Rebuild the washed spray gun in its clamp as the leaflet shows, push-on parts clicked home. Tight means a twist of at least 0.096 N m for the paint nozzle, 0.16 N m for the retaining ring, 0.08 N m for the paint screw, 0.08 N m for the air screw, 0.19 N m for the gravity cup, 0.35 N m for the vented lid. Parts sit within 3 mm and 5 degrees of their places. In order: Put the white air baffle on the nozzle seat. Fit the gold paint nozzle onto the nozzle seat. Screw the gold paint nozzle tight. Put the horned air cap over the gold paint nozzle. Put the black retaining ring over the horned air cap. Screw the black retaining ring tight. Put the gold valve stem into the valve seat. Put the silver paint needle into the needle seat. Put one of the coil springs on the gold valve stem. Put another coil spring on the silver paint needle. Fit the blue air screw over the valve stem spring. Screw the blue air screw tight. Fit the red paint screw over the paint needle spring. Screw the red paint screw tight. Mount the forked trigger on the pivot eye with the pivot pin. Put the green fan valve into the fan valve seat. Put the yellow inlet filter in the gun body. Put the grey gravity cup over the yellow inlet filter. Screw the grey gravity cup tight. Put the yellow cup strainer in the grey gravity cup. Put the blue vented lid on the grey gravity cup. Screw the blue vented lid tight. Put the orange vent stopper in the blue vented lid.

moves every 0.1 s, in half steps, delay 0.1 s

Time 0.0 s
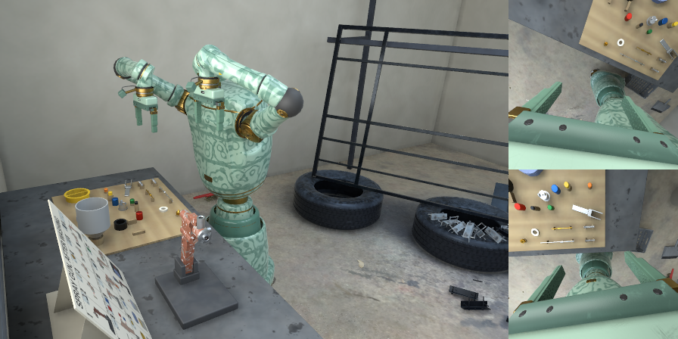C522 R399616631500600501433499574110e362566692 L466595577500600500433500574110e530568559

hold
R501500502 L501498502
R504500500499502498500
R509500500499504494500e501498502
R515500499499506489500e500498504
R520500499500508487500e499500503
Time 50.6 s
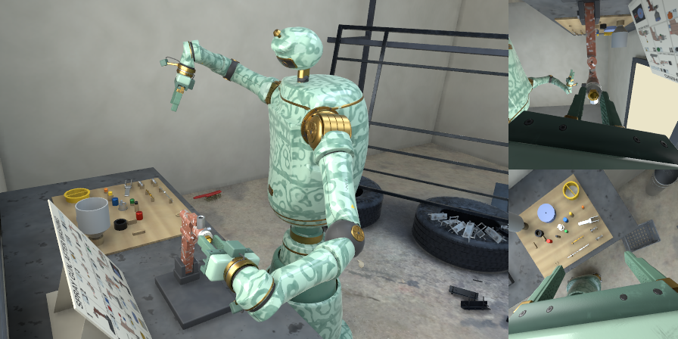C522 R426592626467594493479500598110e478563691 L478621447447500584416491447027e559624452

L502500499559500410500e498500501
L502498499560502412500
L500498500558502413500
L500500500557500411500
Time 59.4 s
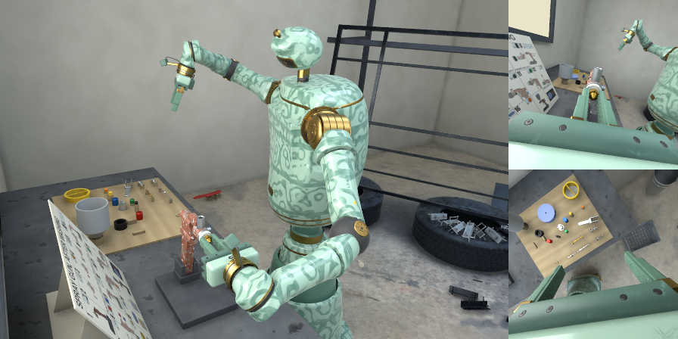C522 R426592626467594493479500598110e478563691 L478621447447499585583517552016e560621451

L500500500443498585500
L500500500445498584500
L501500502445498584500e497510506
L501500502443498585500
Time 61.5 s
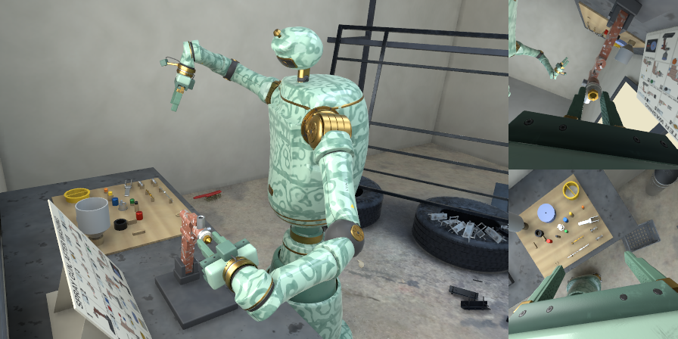C522 R426592626467594493479500598110e478563691 L478621447447500585417521448028e558624452

L504500495
L510500488
L514498479
L519498472
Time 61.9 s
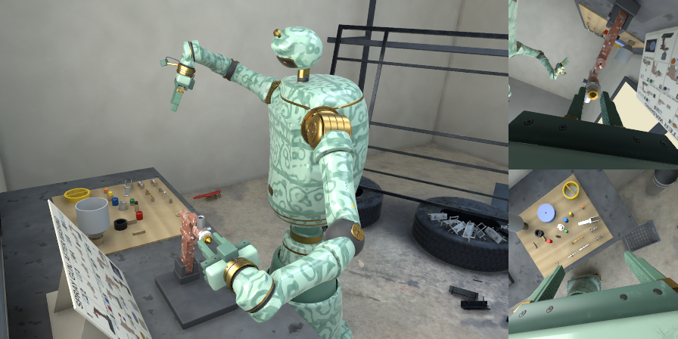C522 R426592626467594493479500598110e478563691 L479621445447500585417521448028e559622451

L520484469494502497522
L515456472482508492500
L500436496471512488500
L479434529467512486500
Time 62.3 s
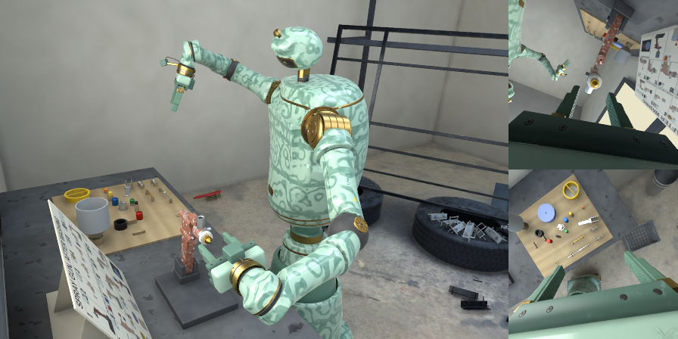C522 R426592626467594493479500598110e478563691 L482615439450510586416520449050e559612445

L464442560469508485500e489486492
L460456578473504487500e485506501
L458470588474502489500e480514506
L459482594475502491500
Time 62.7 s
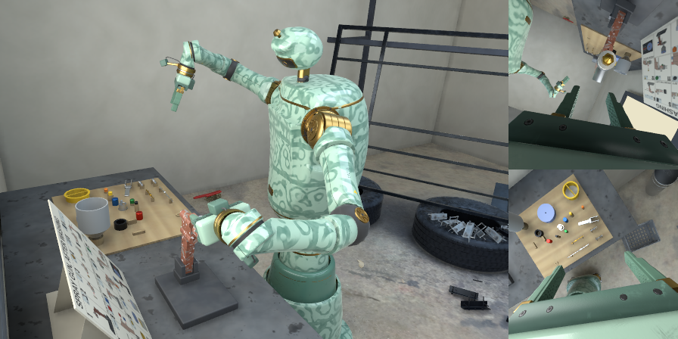C522 R426592626467594493479499598110e478563691 L475605454457535583415517450050e556611445

L465494587477500492500
L471506570479498495500
L483510545486498499500
L492504520
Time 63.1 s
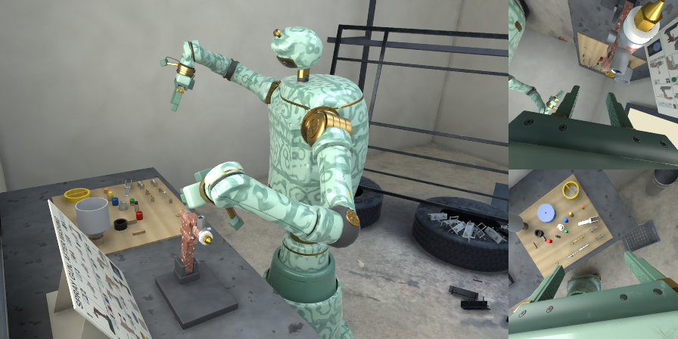C522 R426593626467594493479500598110e478563691 L468604470459551576416512447050e552612445

L498500505500500500500
hold
hold
hold
B500500499
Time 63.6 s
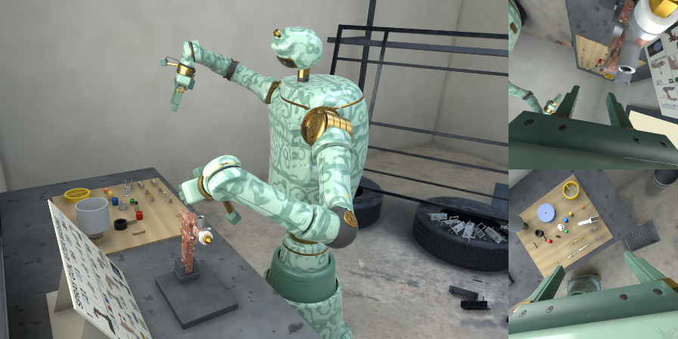C522 R426592626467594493479500598110e478563691 L468605472459552575416512447050e551613446

B501495491
B503485476
L498498505 B505476460
B505468447
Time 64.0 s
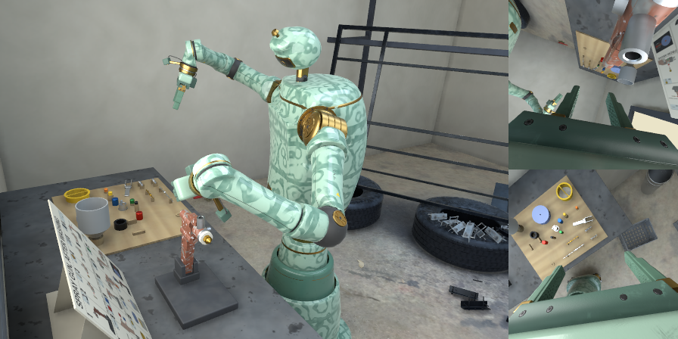C522 R428592640466594496486499599110e483563702 L458605483465551578413512453050e540613452

B506463438
B506461435
B506462436
B506465443
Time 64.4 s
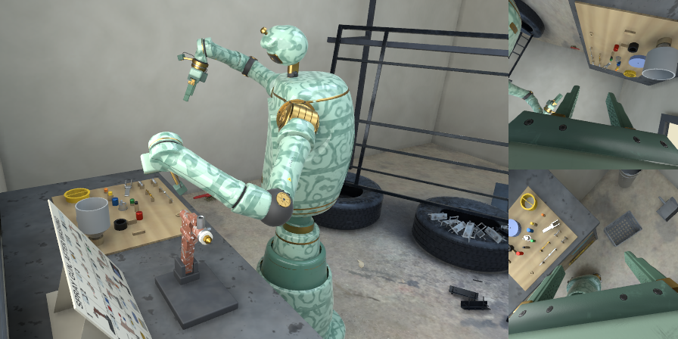C522 R436593681466594502505500600110e503563730 L436605520480552583405512470050e510613473

B505472454
B503482469
B502492486
hold
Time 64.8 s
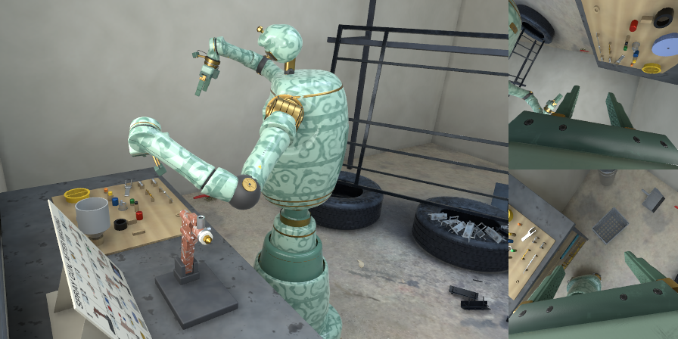C522 R444593701466594505515500599110e515563742 L428605541489552585403512480050e497612487

hold
hold
L502498504
hold
